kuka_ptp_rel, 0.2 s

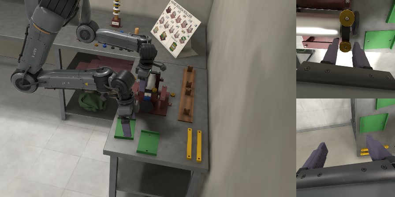R joints -29 -4 9 132 19 -93 -17, 283 -321 252, 17 -4 -98, 21 98 0, 94. L joints 5 -6 -14 85 -68 -95 -119, 383 51 165, 0 0 -100, -38 -93 0, 36. Torso joints 659. Base. Camera 177 -1174 1084, 15 77 -62, 99 -11 10

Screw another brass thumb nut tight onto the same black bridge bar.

L: PTP_REL {A1 -1.55, A2 1.03, A3 -1.92, A4 2.21, A5 10.72, A6 0.45, A7 14.82}
